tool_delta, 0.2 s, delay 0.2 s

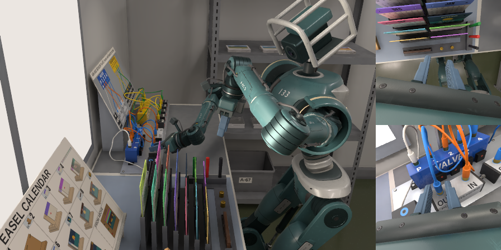R -134 746 1418, -85 43 32, 35 0 94, 27. L 117 490 1053, -17 98 6, 32 0 95, 32. Base. Camera 807, 1 41 91, 100 -2 0

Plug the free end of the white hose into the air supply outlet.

R503500491500500500500 L500500500 B500500500
